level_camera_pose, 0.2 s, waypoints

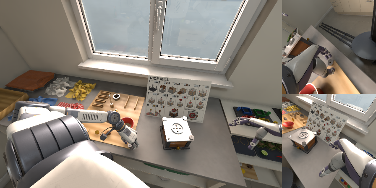R 469 531 278, -43 90 -8, -17 0 99, 96, tips 15 -12 123, 21 106 124, 4 106 125, -13 107 122, -28 104 102. L -68 729 317, 1 100 0, -88 1 47, 40, tips 14 -19 124, 24 -74 125, 7 -75 125, -10 -40 66, -21 -39 59. Base. Camera 754, 0 69 72, 100 0 0
R617633319457590492483500599096t500500500i500500500m500500500r500500500l500500500 L483682329501600500412501547040t500500500i500500500m500500500r500500500l500500500 B500500500

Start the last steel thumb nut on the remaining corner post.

R617633319457590493484500599096 L483682329501600500412501547035t501494500i500506500m500506500
